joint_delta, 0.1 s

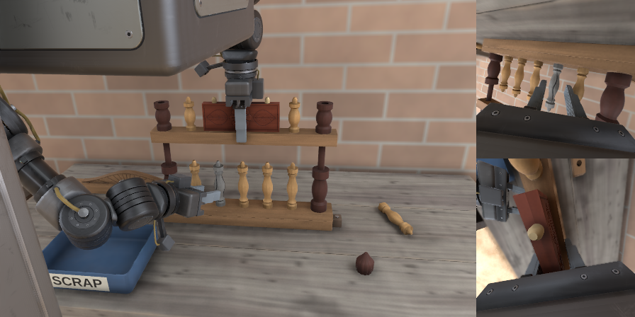R joints 85 5 -110 84 -69 -3 72, 510 -58 220, 0 0 -100, 99 12 0, 36. L joints 29 12 -114 77 67 -36 -136, 462 16 91, 88 -32 -34, 34 94 0, 36. Torso joints 894. Camera -212 -256 495, 88 26 -41, 26 -96 -4

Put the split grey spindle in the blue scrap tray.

R501500501502499500501464 L514489516470453503535500
